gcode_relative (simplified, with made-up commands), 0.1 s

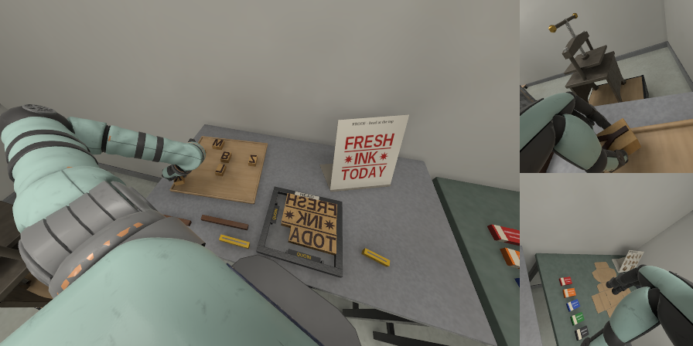R 398 -303 1460, 0 0 -100, 77 -64 0, 81, tips 13 -10 103, 18 89 104, 3 90 105. L 213 552 937, 21 27 -94, 79 -62 0, 17, tips 13 -19 104, 13 -60 105, 6 -37 56. Base. Head 35 50. Camera 71 46 1474, 50 37 -78, 58 -81 -2

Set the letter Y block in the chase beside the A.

T2 G91 G1 X0.4 Y-8.7 Z5.2 A-0.1 B-0.1 C3.0 S2.5
T2 M100 (middle) 0.0 0.0 -2.0
